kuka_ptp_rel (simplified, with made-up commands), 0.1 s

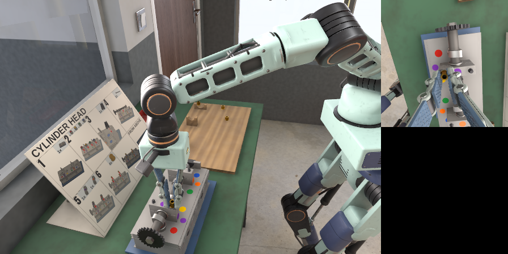R joints -46 57 -43 62 36 73 108, 602 276 143, 0 1 -100, 98 -18 0, 13. Torso joints 395. Base. Camera 532 778 688, 2 -83 -56, -100 1 -6

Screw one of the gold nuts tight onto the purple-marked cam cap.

PTP_REL {A1 -0.93, A2 0.89, A3 -2.52, A4 -0.09, A5 2.22, A6 0.80, A7 10.90}
GRIP(0.2)
